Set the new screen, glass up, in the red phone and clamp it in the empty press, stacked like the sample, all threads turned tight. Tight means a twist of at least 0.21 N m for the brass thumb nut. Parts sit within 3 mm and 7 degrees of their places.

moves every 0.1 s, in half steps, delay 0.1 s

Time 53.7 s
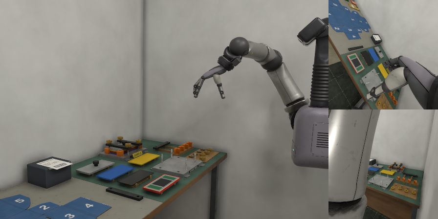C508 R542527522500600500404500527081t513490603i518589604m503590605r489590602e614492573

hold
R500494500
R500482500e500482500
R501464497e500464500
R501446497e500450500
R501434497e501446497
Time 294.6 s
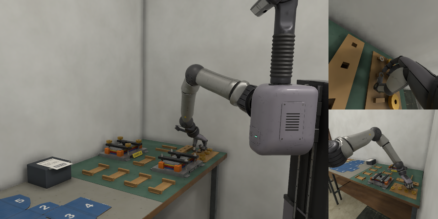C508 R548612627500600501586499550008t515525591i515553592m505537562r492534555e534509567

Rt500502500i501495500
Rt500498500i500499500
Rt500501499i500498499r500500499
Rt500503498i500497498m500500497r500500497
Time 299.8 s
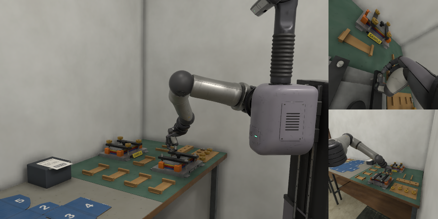C508 R510600590500600500447500585007t514524591i515550591m506538554r491536548e516515510

Rt500498500m500499506r501498505
Rm500499506r501498505
Rm500500504r500499504
Rm500500503r500500503
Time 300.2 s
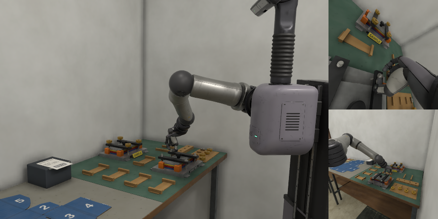C508 R510600590500600500447500585013t514521591i514557591m506536560r492534553e516515511

hold
hold
R504492498
R505482502500502500500
R516474512500514500500
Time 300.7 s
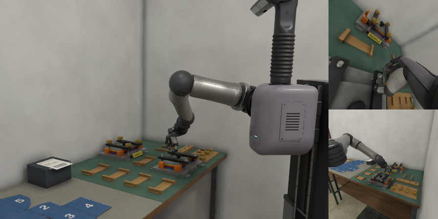C508 R510600590500600500447500585013t514521591i514557591m506536562r492534555e516515511

R534468533500534500500
R558474562500560500500
R581488589500584500500
R598502608500602500500e532428646
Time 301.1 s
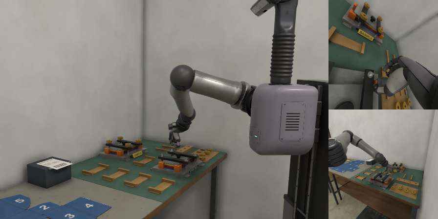C508 R515596595500600500462500593013t514521591i514557591m506536562r492534555e517509514

R606512617500612500500
R610520620502614499500e598426717
R611528617502614499500e610466709
R610536609499610498500e604512679
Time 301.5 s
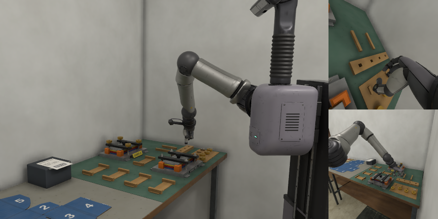C508 R531597615499600500523500597013t514521591i514558591m506536562r492534555e526496544

R604542601499606498500
R588540586499590498500
R567532562499568498500
R543520538500542500500
